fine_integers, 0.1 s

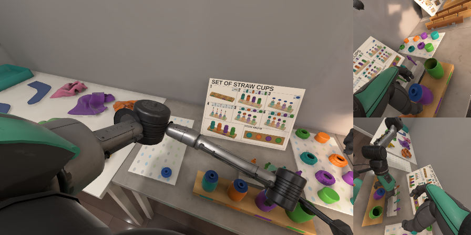R 433 -272 323, 3 0 -100, 38 92 1, 65, tips 15 7 125, 24 87 126, 7 86 125, -10 40 66, -21 39 60. L 374 -158 115, 1 -1 -100, -92 38 -1, 68, tips 15 -5 125, 24 -88 125, 6 -88 125, -10 -40 66, -22 -40 59. Base. Head 28 42. Camera 80 38 613, 64 34 -69, 46 -89 -1
43332,-27239,32319,6023,30487,106,6471,1470,675,12459,2424,8662,12572,683,8629,12528,-974,4026,6626,-2092,3887,5977,37437,-15814,11459,-17416,26134,-220,6769,1481,-525,12461,2407,-8826,12517,642,-8762,12532,-1006,-3958,6555,-2180,-3987,5898,0,0,0,4827,7415

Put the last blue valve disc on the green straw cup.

43307,-27215,32294,6022,30488,106,6483,1475,645,12458,2422,8732,12569,679,8648,12531,-985,4064,6536,-2061,3882,5974,37452,-15827,11926,-17442,26115,-230,6750,1468,-495,12464,2401,-8854,12558,638,-8783,12534,-1008,-4012,6591,-2126,-3947,5976,-12,-1,-2,4825,7414
